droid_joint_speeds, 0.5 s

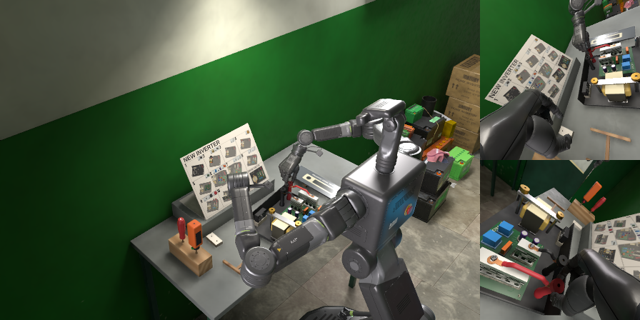R joints 79 40 -93 89 110 -54 -50, 464 -101 107, 0 0 -100, 2 100 0, 10, tips 14 29 124, 15 63 125, 6 44 67, -10 40 59, -21 39 54. L joints 43 83 -27 123 99 -70 -8, 366 302 273, 0 0 -100, -71 71 0, 19, tips 15 -23 124, 15 -71 125, 6 -43 74, -10 -40 66, -22 -39 59. Torso joints 365. Base. Camera -531 1197 1375, 58 -57 -57, -70 -71 -1

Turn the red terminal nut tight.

[0.19, 0.13, -0.32, 0.54, -1.34, 0.38, 2.29, 1.00, 0.000, 0.000, 0.000, 0.000, 0.000, 0.000, 0.000, 0.000, -0.005, 0.000, 0.001, -0.002, -0.001, 0.002, -0.001, 0.00, 0.00, 0.00, 0.00, 0.00, 0.00, 0.00, 0.80, 0.000, 0.000, 0.000, 0.000, 0.000, 0.000, 0.000, 0.000, 0.000, 0.000, 0.000, 0.000, 0.000, 0.000, 0.000, -0.001, 0.000, 0.000, 0.000]
